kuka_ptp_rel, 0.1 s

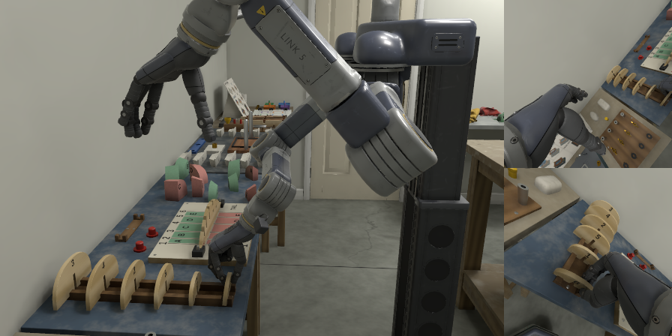R joints -23 49 -80 71 12 -87 95, 381 177 19, -1 0 -100, 100 0 -1, 5, tips 15 31 124, 25 51 126, 6 52 124, -10 40 63, -21 39 57. L joints 83 86 -42 84 93 -103 -18, 411 461 421, 0 0 -100, -94 34 0, 96, tips 15 12 123, 21 -106 124, 4 -106 125, -13 -107 122, -28 -104 102. Torso joints 680. Base. Camera 238 1115 553, 8 -96 -27, -100 -9 -1

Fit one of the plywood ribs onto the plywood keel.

R: PTP_REL {A1 0.93, A2 0.60, A3 0.47, A4 2.20, A5 0.42, A6 -1.60, A7 -1.25}
R: GRIP(0.0)
R: SET_ring({ring_x 0.0, ring_y -0.1, ring_z -1.4})
